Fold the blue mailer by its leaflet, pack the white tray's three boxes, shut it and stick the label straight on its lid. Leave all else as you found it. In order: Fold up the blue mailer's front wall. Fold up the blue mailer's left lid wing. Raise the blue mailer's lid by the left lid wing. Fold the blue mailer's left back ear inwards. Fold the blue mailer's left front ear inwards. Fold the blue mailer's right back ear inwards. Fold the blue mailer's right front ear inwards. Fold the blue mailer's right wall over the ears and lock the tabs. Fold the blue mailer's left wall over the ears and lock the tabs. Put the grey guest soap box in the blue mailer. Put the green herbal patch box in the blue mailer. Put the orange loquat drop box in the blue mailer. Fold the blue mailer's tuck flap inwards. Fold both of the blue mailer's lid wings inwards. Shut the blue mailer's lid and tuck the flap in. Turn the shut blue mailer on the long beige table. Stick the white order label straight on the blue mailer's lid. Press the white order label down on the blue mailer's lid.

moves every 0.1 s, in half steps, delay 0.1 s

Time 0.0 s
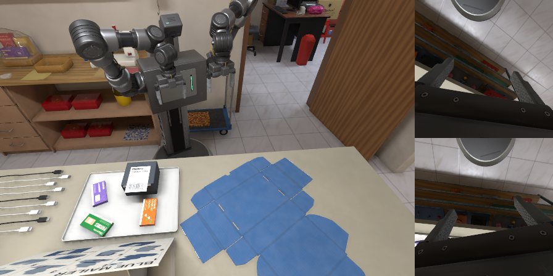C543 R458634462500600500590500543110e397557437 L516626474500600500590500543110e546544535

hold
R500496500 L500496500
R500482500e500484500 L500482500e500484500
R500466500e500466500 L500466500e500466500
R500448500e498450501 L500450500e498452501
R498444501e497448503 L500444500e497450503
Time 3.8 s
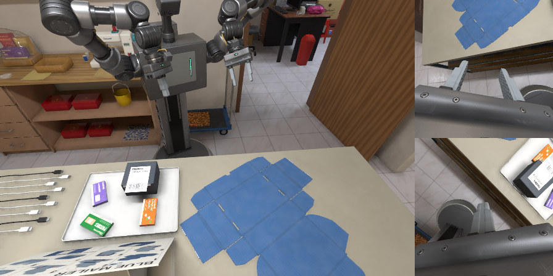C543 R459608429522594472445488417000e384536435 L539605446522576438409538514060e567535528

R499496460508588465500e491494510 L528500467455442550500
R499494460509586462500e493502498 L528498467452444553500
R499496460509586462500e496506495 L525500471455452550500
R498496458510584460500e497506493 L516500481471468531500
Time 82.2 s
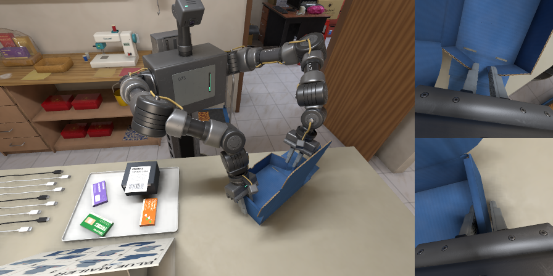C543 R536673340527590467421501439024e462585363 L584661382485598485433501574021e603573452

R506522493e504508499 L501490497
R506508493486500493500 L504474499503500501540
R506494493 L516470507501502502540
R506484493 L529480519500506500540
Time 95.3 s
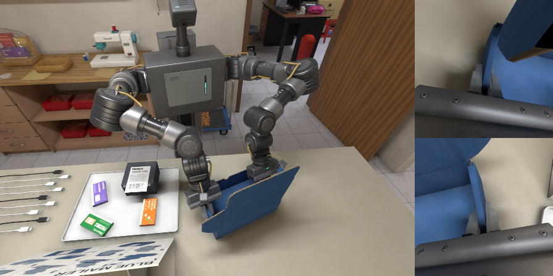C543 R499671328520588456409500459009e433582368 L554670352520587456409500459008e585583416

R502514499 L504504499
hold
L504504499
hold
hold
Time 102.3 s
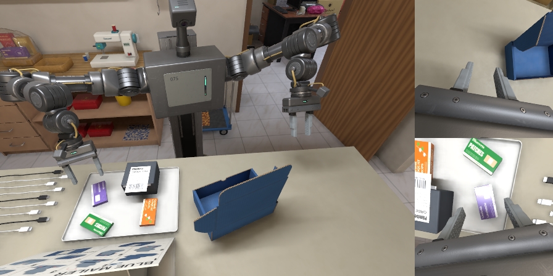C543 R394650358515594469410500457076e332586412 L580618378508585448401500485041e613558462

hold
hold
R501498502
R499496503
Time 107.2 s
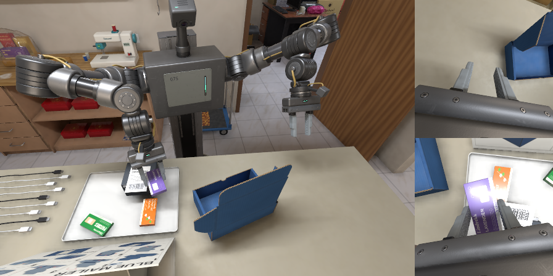C543 R457648353514594469409500459051e390562378 L580618378508585448401500485041e613558462

R615502491e617500486
R615504491e618500494
R617502490
R616502489
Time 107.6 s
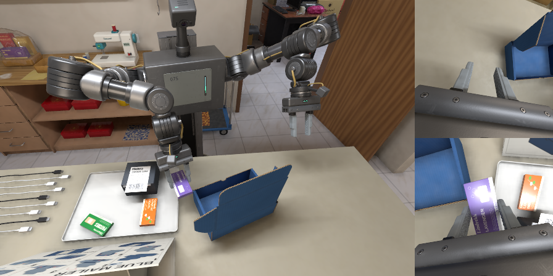C543 R479649351514594469408500460051e413562375 L580618378508585448401500485041e613558462

R616502489
R616504489
R614502489
R614502489
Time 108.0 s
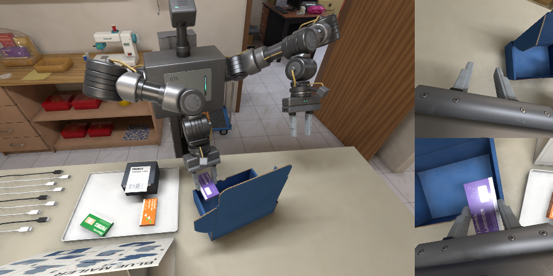C543 R502649349514594469409500460051e434565377 L580618378508585448401500485041e613559462

R614500489
R608502490498502501500
R572502493
R533500496
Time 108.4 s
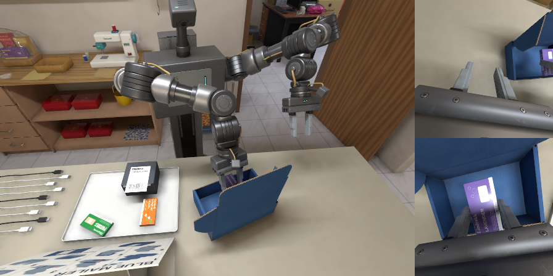C543 R523650348513594469408500460051e456570383 L580618378508585448401500485041e613559462

hold
hold
hold
hold
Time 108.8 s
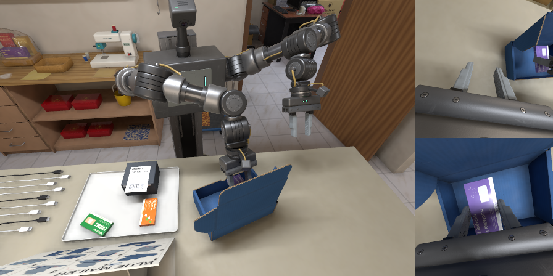C543 R527650347513594469408500460051e461571385 L580618378508585448401500485041e613559462

R500542500
R497584499
R496608500
R497596499
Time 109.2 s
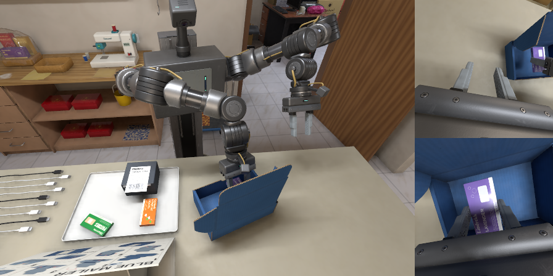C543 R527657347513594469408499460051e461576383 L580618379508585448401500485041e613559462

R498574501
R499552503499498498510
R499526503
R498510501500500500500
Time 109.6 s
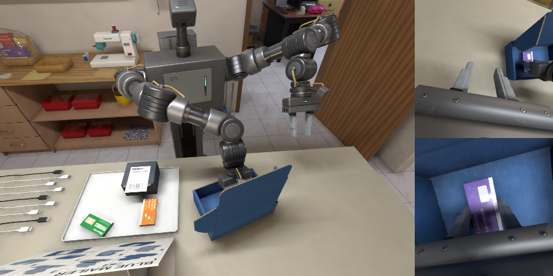C543 R527673347513594469408500460051e462586380 L580618378508585448401500485041e613559462

hold
R500492500
R500456500
R500414500
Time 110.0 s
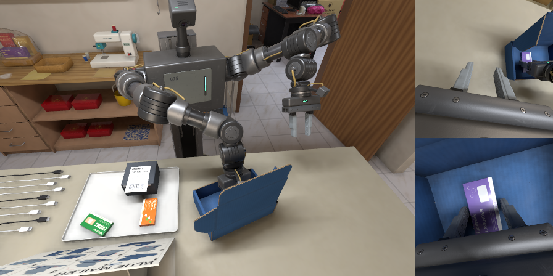C543 R527674347513594469408500460061e462586380 L580618378508585448401500485041e613559462

R493386498
R482386498
R450414494
R419444487e417448481
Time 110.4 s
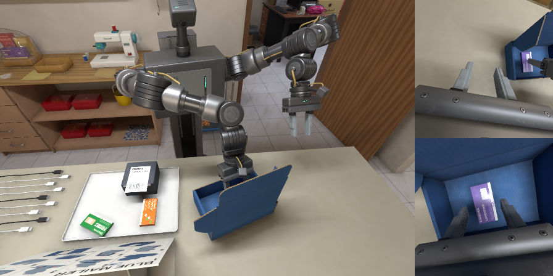C543 R526656347514594468408500460061e459575382 L580618378508585448401500485041e613559462

R393474480503494501500e393462469
R384492479503486503514
R381502482506480504500
R382502484506478504500
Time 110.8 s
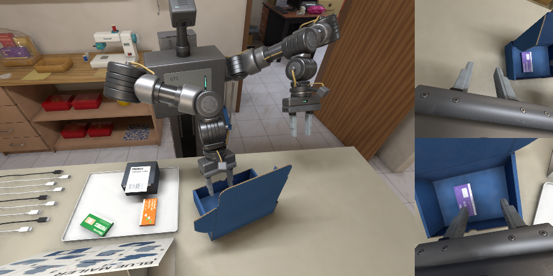C543 R508648344514594470410500456061e440567378 L580618378508585448401500485041e613559462

R382502484506478504500
R384502484504478505500
R382502484505478507500e394494499
R382502484505476507500e396496504
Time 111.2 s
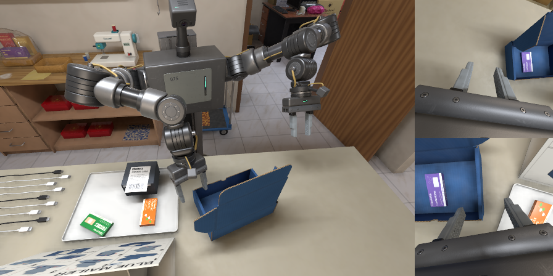C543 R486649340516595475417499444075e418566373 L580618378507585448401500485041e613559462

R384502484506476504500e399498510
R384502484506478504500
R384502484506478504500
R382502484504478505500
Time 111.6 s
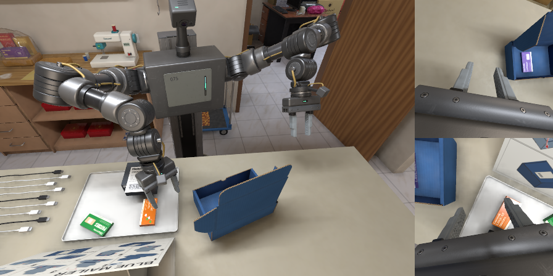C543 R463649337516597480427498431075e398565375 L580618378508585448401500485041e613559462

R384502484504478505500
R384502484505478507500
R381502482505476507500
R383500482504476505500e435518521
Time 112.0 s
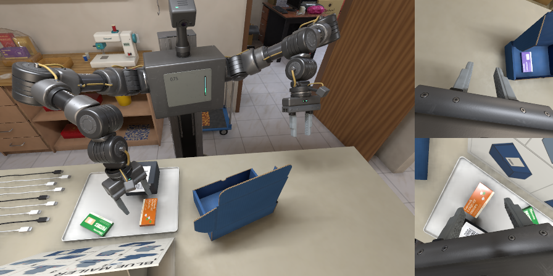C543 R441649334516598486438498421075e381567379 L580618378508585448401500485041e613559462

R384500484506478504500
R382502484506478504500
R382502484505478507500
R388502484505478507500
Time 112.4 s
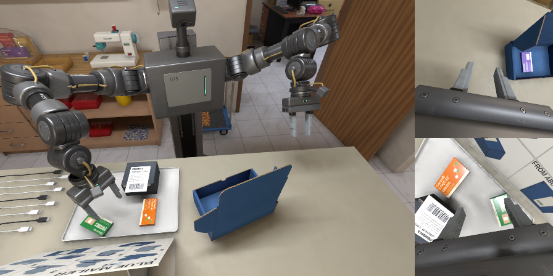C543 R418650330515599491451500413075e369570383 L580618378508585448401500485041e613559462

R427500490
R468500495501494502500
hold
hold
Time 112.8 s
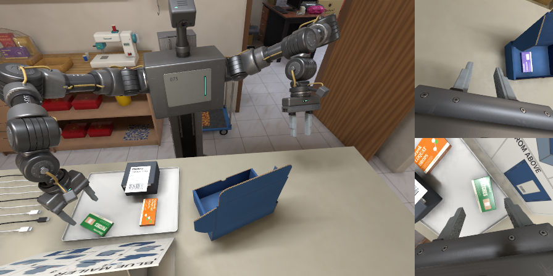C543 R403650328513599495460501408075e364571385 L580618378508585448401500485041e613559462

hold
hold
R493540505500498500496
R487578510e476550492
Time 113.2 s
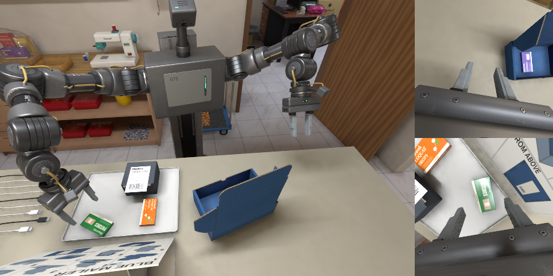C543 R403650328513599495460500408075e364571385 L580618378508585448401500485041e613559462

R485604510e474566489
R490596506500498500496e480566488
R495580504e486558491
R499558503500500500496
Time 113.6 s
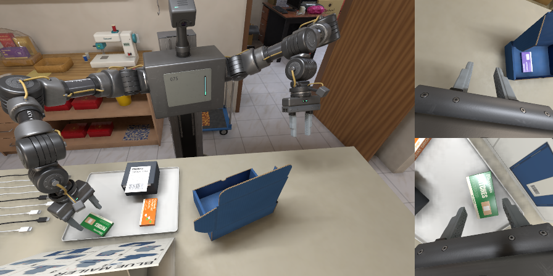C543 R401666329513599495462500408069e361581383 L580618378508585448401500485041e613559462

R500530500
R500512500
hold
R500500500500500500496
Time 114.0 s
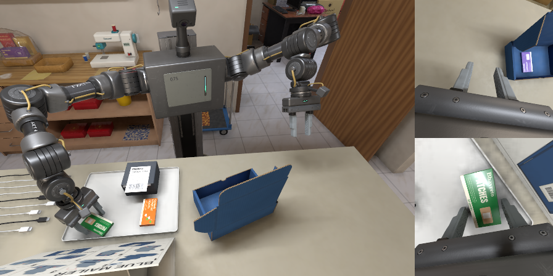C543 R401674329513599495462501408065e360587382 L580618378508585448401500485041e613559462

hold
R500498500500500500496
hold
R501500502500500500496
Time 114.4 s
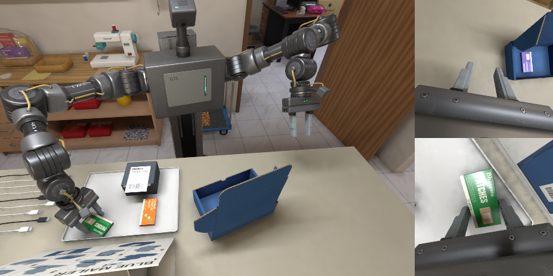C543 R401674329513599495462501408057e360587382 L580618378508585448401500485041e613559462

hold
R500500500500500500496
hold
R500492500
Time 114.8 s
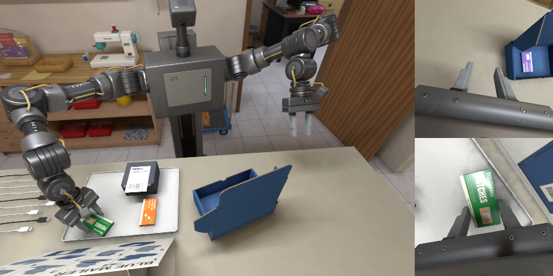C543 R401674330513599495462501408051e360587382 L580618378508585448401500485041e613559462

R500456500500500500496
R502416499
R508388499498504501500
R518388502500510500500
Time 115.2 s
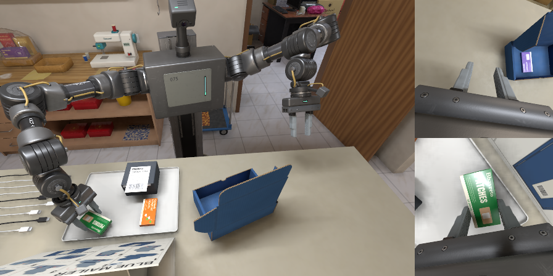C543 R401667329513599495461501408051e360584383 L580618378508585448401500485041e613559462

R545408506500516500500
R576436507500520500500e546446492
R600466508501522502500e560456483
R611486508500524500500e567470474
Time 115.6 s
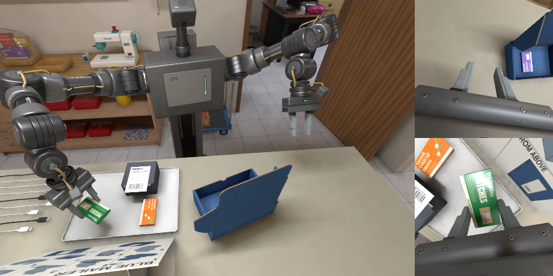C543 R408649330512599493453500412051e364574384 L580618378508585448401500485041e613559462

R616500510502522499500
R614504511499522498500
R614504511499522498500
R614504511499524498500
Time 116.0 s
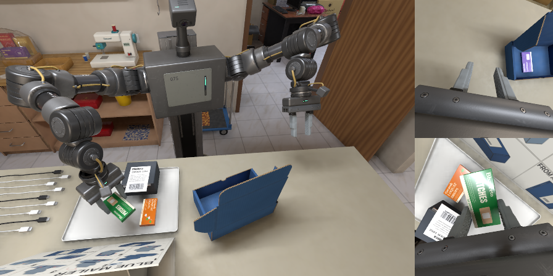C543 R430648332511599492440500420051e378570379 L580618378508585448401500485041e613558462

R616504510500524500500
R616504510500522500500
R616504510500522500500
R616502510499522498500e604486491
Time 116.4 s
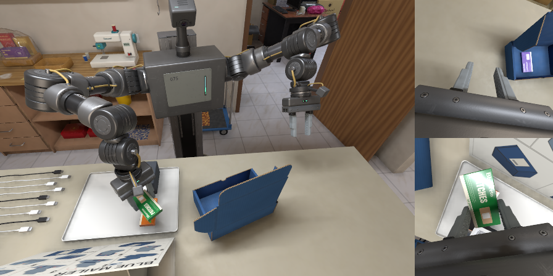C543 R452649334509599490428500430051e394570373 L580618378508585448401500485041e613558462

R613502509500524500500e610482500
R614502511500522500500e613488503
R614502511500522500500e611504503
R613504509499522498500e613508507
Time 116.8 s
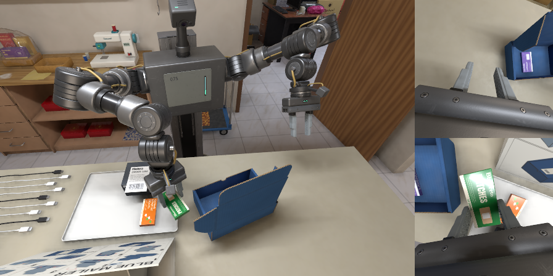C543 R474649336508599489419500442051e415568372 L580618378508585448401500485041e612559462

R613504509499524498500e615514513
R614502511497522499500
R614502511498518501500
R607504509498512501500
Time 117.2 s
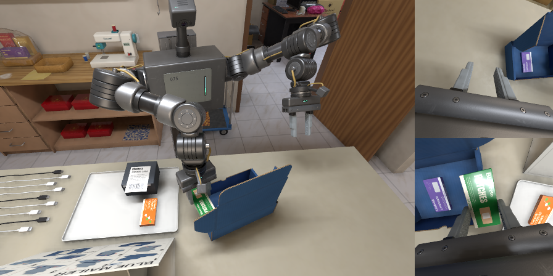C543 R496650338506599488411500455051e438570375 L580618378508585448401500485041e613558462

R572502508
R531500503
hold
R496500500
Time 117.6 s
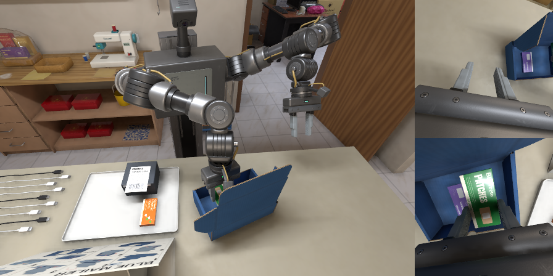C543 R511650340505599487408499460051e454573380 L581618378507585448401500485041e613558462

hold
R500524500
R500564500
R497596499
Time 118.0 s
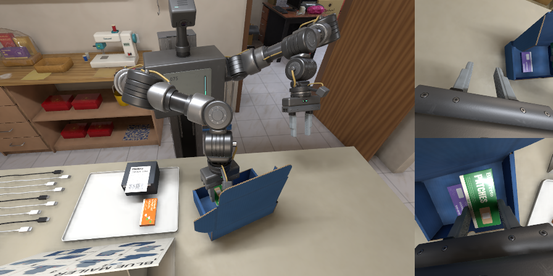C543 R511651340505599487408500460051e454574380 L580618378508585448401500485041e613558462

R497602499
R497586499
R500564500
R500538500499500498510
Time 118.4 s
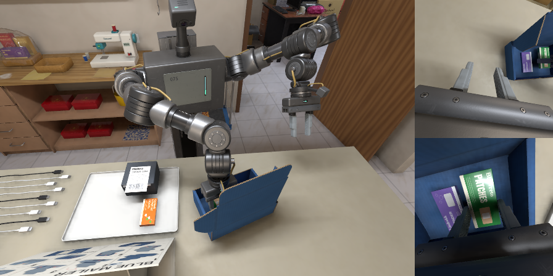C543 R510670340505599488408500460051e453585376 L580618378508585448401500485041e613559462

R500518500
hold
hold
R500476500
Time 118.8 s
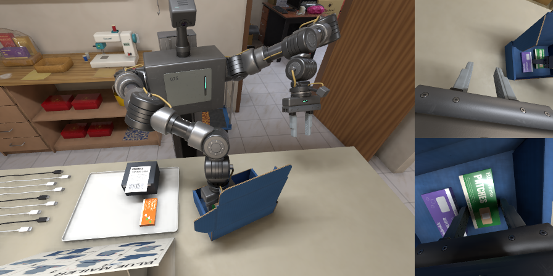C543 R510675340506599487408500460061e453589375 L580618378508585448401500485041e613558462

R500436500
R498400501
R493388503
R473400502501504502514
